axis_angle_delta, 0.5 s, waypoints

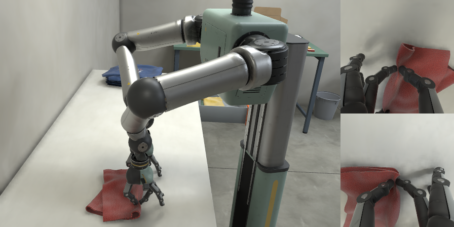R 356 -117 823, 5 0 -100, -100 0 -5, 1, tips 0 -16 143, 23 86 142, 0 3 146, -23 78 145. L 391 86 837, 1 1 -100, 100 1 1, 0, tips 0 12 143, 23 -78 145, 0 -6 145, -23 -87 142. Base. Camera 548 1070 1625, -23 -88 -41, -97 23 5

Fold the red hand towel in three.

right position: 2.9 0.0 5.0; rotation: 0.03 1.00 0.00 2.7; gripper: 0.0; thumb: 0.0 2.4 -1.1; index: 0.0 0.4 -0.3; middle: 0.0 -3.7 -2.8; ring: 0.0 -0.1 0.0
left position: 1.9 0.0 5.2; gripper: 0.0; thumb: 0.0 -2.3 -1.2; index: 0.0 0.0 0.0; middle: 0.0 3.4 -2.4; ring: 0.0 -0.2 -0.1
